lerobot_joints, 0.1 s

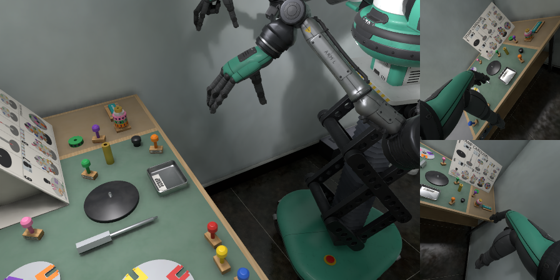R joints 58 42 -34 117 46 -103 44, 498 -179 325, 0 0 -100, 100 0 0, 96, tips 15 -12 123, 24 105 124, 6 106 125, -10 40 66, -22 39 59. L joints 42 41 -26 120 38 -99 39, 491 198 267, 0 0 -100, -100 0 0, 96, tips 15 12 123, 21 -106 124, 4 -106 125, -12 -107 122, -28 -104 102. Torso joints 317. Base. Camera 601 826 640, -6 -79 -60, -100 9 -2
{"right_j1.pos": 58.4, "right_j2.pos": 41.7, "right_j3.pos": -34.4, "right_j4.pos": 116.6, "right_j5.pos": 45.8, "right_j6.pos": -103.2, "right_j7.pos": 43.9, "right_grip.pos": 100, "right_thumb_x.pos": 15.0, "right_thumb_y.pos": -12.3, "right_thumb_z.pos": 123.0, "right_index_x.pos": 23.7, "right_index_y.pos": 105.4, "right_index_z.pos": 124.3, "right_middle_x.pos": 6.1, "right_middle_y.pos": 106.3, "right_middle_z.pos": 125.3, "right_ring_x.pos": -9.8, "right_ring_y.pos": 40.0, "right_ring_z.pos": 66.1, "right_little_x.pos": -21.6, "right_little_y.pos": 38.6, "right_little_z.pos": 59.4, "left_j1.pos": 42.3, "left_j2.pos": 41.3, "left_j3.pos": -25.9, "left_j4.pos": 120.4, "left_j5.pos": 38.1, "left_j6.pos": -99.2, "left_j7.pos": 38.7, "left_grip.pos": 100, "left_thumb_x.pos": 15.1, "left_thumb_y.pos": 12.0, "left_thumb_z.pos": 123.1, "left_index_x.pos": 21.1, "left_index_y.pos": -105.7, "left_index_z.pos": 124.2, "left_middle_x.pos": 4.0, "left_middle_y.pos": -106.2, "left_middle_z.pos": 125.3, "left_ring_x.pos": -12.5, "left_ring_y.pos": -106.9, "left_ring_z.pos": 121.5, "left_little_x.pos": -28.1, "left_little_y.pos": -104.4, "left_little_z.pos": 102.2, "t1.pos": 316.6, "forward.pos": 0.0, "left.pos": 0.0, "turn_left.pos": 0.0}

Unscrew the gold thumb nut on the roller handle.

{"right_j1.pos": 58.5, "right_j2.pos": 41.6, "right_j3.pos": -34.5, "right_j4.pos": 116.4, "right_j5.pos": 45.8, "right_j6.pos": -103.2, "right_j7.pos": 43.9, "right_grip.pos": 100, "right_thumb_x.pos": 14.9, "right_thumb_y.pos": -12.0, "right_thumb_z.pos": 123.1, "right_index_x.pos": 23.8, "right_index_y.pos": 105.4, "right_index_z.pos": 124.3, "right_middle_x.pos": 5.4, "right_middle_y.pos": 106.3, "right_middle_z.pos": 125.3, "right_ring_x.pos": -9.8, "right_ring_y.pos": 40.0, "right_ring_z.pos": 66.0, "right_little_x.pos": -21.4, "right_little_y.pos": 38.6, "right_little_z.pos": 60.0, "left_j1.pos": 42.3, "left_j2.pos": 41.3, "left_j3.pos": -25.8, "left_j4.pos": 120.3, "left_j5.pos": 38.2, "left_j6.pos": -99.1, "left_j7.pos": 38.6, "left_grip.pos": 100, "left_thumb_x.pos": 15.1, "left_thumb_y.pos": 12.0, "left_thumb_z.pos": 123.1, "left_index_x.pos": 21.1, "left_index_y.pos": -105.7, "left_index_z.pos": 124.2, "left_middle_x.pos": 4.0, "left_middle_y.pos": -106.2, "left_middle_z.pos": 125.3, "left_ring_x.pos": -12.5, "left_ring_y.pos": -106.9, "left_ring_z.pos": 121.5, "left_little_x.pos": -28.1, "left_little_y.pos": -104.4, "left_little_z.pos": 102.2, "t1.pos": 316.6, "forward.pos": 35.2, "left.pos": -3.8, "turn_left.pos": 3.3}
